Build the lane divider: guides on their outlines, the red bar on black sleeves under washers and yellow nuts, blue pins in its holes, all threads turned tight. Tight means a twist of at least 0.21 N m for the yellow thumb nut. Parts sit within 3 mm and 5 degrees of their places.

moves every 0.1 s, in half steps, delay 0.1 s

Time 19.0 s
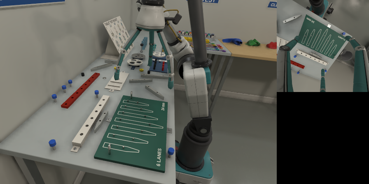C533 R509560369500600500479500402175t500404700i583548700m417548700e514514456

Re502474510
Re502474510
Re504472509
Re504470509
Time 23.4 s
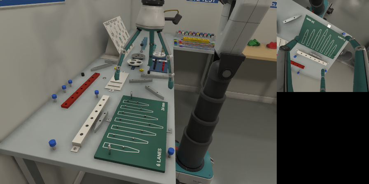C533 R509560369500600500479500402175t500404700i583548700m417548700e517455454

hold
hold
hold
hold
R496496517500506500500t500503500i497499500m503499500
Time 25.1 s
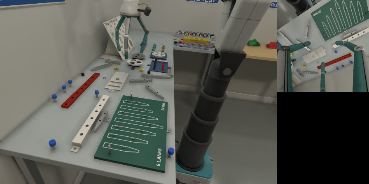C533 R492560427500600499405500469100t500444700i549528700m451528700e527444497

R462498636502576501500t500512500i490494500m510494500e547496579
R460498637502576501500t500512500i490494500m510494500e548498573
R463498638502574500500t500512500i489494500m510494500e546518582
R463496638502574500500t500512500i489494500m511494500e544542592
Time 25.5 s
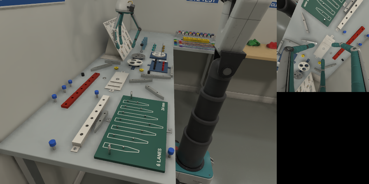C533 R485560451500600499401500515069t500460700i536521700m464521700e535442511

R463498638502576500500t500513500i489494500m511494500e543558597
R463498638502576501500t500506500i495497500m509495500e542566591
R463500638502576501500t500504500i495497500e540558575
R463504638502576500500t500504499i495497499m504497499e537554563
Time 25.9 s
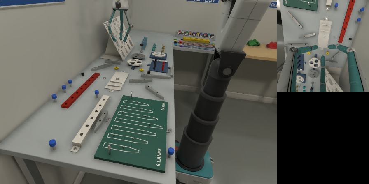C533 R477560476500600500419500558043t500473700i525515700m476514700e543451527

R462508636500576500500t500510498i488493497m509494497e533554554
R462520634502574500500t500500499i499499500m501500500
R463536632502574501500t500497501m498502501e517560537
R465554623502576501500t500495501e509566531
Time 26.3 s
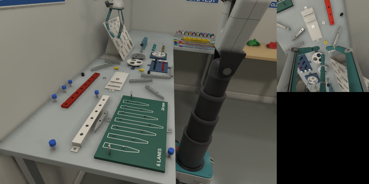C533 R470562501501600499453501588031t500478698i519511699m481511699e549460537

R469574614502576501500e499566521
R474592599502572501500i501501500m499500500
R478608583502564501500e485576508
R484622563500548502500e485586506
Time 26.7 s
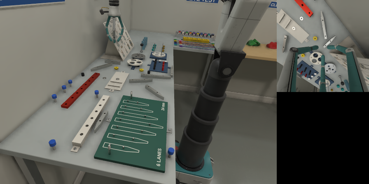C533 R464576521500600500497500600037t500475699i522513700m478513700e549471541

R488628546500532502500e477586497
R492622529e475572489
R497606515502506501500
R501580506
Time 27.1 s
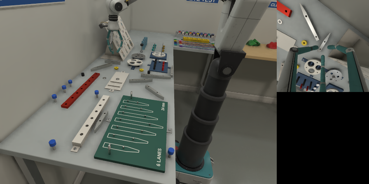C533 R462599529500600499516501599038t500475699i522513700m478513700e545484541

R502554500
R501528498
hold
R501500498
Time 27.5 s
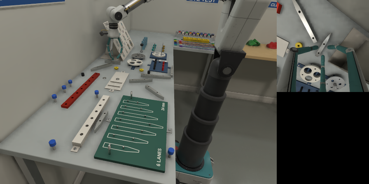C533 R462608530500600500516500599038t500475699i522513700m478513700e543491539

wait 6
R503494495
hold
R503494495
hold
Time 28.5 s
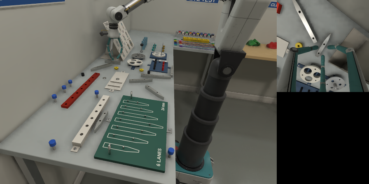C533 R462608530500600500516500599038t500475699i522513700m478513700e543491539

hold
R503506497
R506516499
R506526499
R504532499
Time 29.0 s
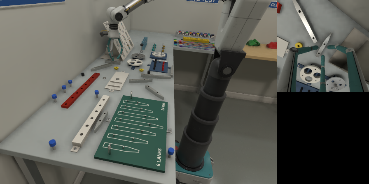C533 R462609530500600500516500599038t500475699i522513700m478513700e543492539

R503528497
R503522495
hold
hold
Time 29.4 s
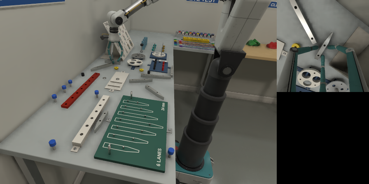C533 R462615530500600500516500599038t500475699i522513700m478513700e542495538

hold
hold
Rt500508502i495497500m505497500
hold
Rt500510501
